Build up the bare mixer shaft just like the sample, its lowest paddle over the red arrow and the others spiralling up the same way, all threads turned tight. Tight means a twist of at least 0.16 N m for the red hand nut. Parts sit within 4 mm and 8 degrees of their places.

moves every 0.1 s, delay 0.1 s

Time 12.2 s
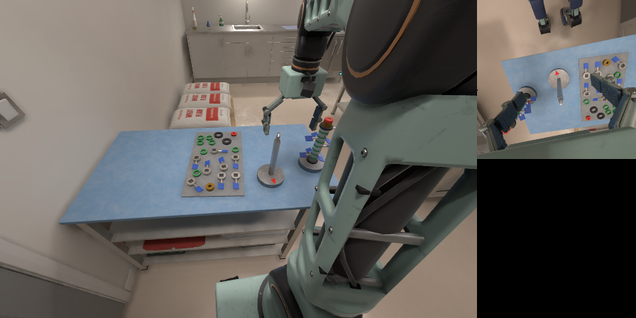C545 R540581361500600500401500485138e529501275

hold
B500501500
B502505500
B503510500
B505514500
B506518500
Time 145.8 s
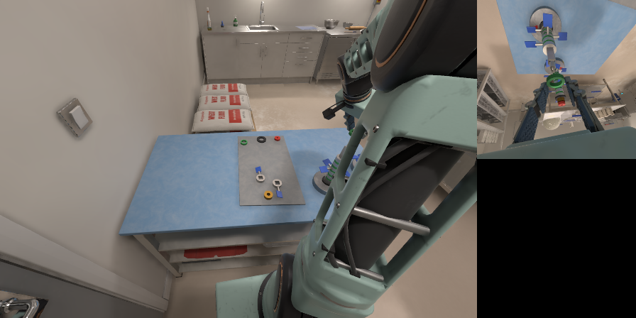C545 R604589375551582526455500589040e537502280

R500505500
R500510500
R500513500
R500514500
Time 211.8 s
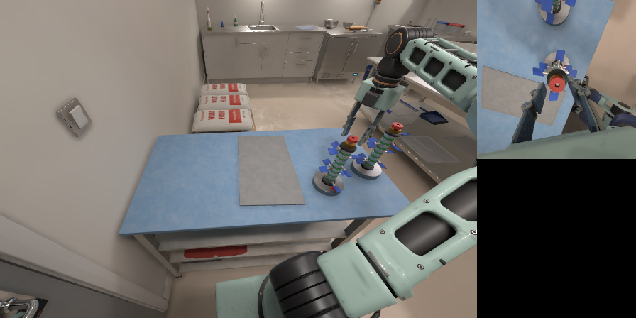C545 R605595376500600500558500418051e600541289

hold
hold
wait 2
R500500500500501500500
R500500500500508500490
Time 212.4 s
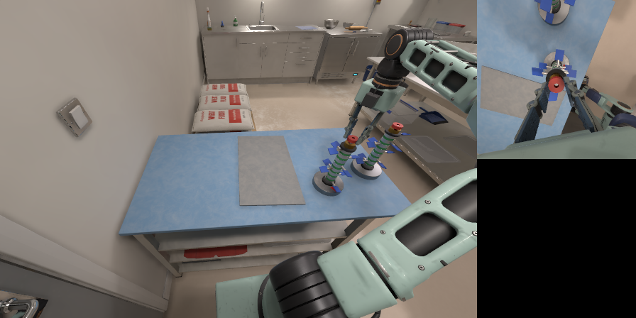C545 R605596375500600500558500418034e601541289

R500500500500518500500
R499500500500533500500
R499501500500546500500e493490500
R499501499500554500500
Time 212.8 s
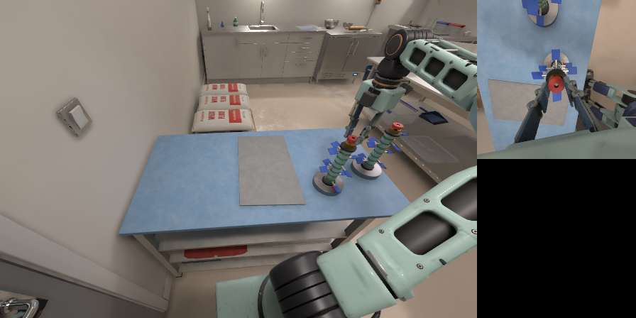C545 R605596375500600500533500405034e599539289

R499501499500556500500
R499501499499557500500e489488501
R499501499499557501500
R498501499500558501500e489489501
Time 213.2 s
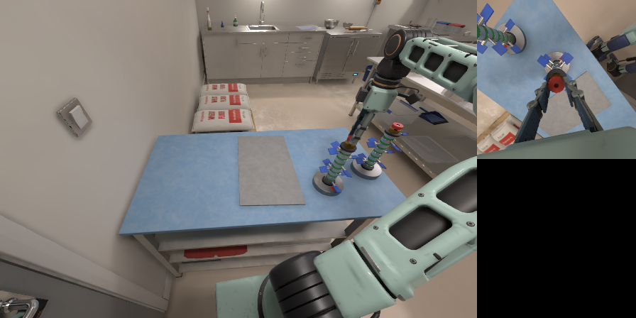C545 R605596375500600500451500413034e595533288

R498501499499558500500
R498501499499558500500
R497501498499557501500e488489502
R497501499499558501500
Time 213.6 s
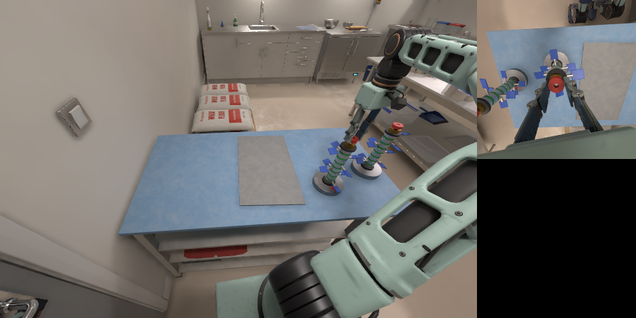C545 R605596375500600500402500482034e589528289

R497501499499555501500e488492504
R497501499499541500500
R497500499500527500500
R496500500500519501500
